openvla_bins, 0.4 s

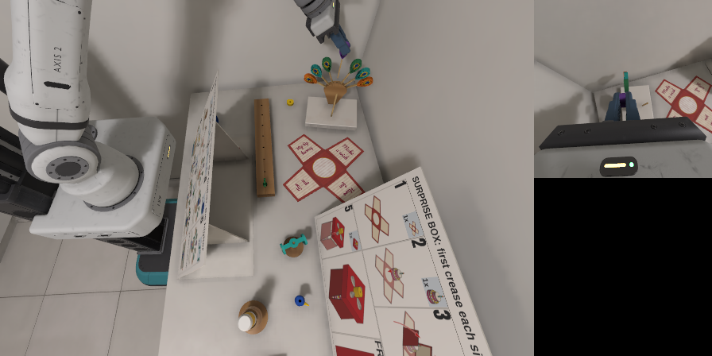R 201 -338 618, 66 41 62, -16 89 -42, 9. Camera 636, -7 -43 -90

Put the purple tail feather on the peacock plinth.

128 134 131 128 128 128 14
